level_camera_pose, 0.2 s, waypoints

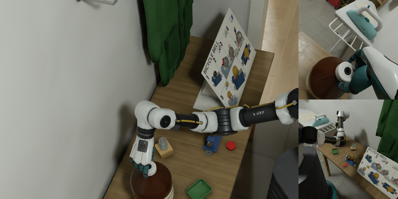R -136 1473 824, 0 100 1, -28 1 -96, 38, tips 15 10 124, 15 84 126, 6 43 74, -10 40 66, -21 39 60. Base. Camera 1727, -7 79 61, 100 9 0
R466868456500600501472501404038t500500500i500500500m500500500r500500500l500500500 B500500500

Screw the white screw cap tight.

R466868456500600501491501400033t500504500i500497500r500500499
